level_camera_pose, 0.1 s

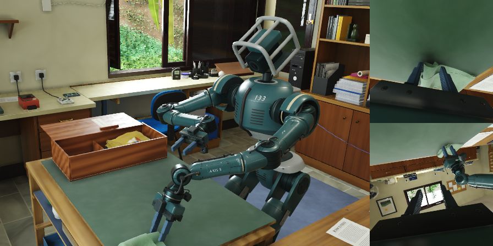R -1 558 1318, -58 25 -78, 80 0 -60, 45. L -64 732 1023, -33 91 -24, 58 0 -81, 42. Base. Camera 764, 1 32 95, 100 -3 0
R500639579442525422580500440045 L484683506467591476558500419042 B500500500

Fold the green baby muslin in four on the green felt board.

L484683506467591476558500419033
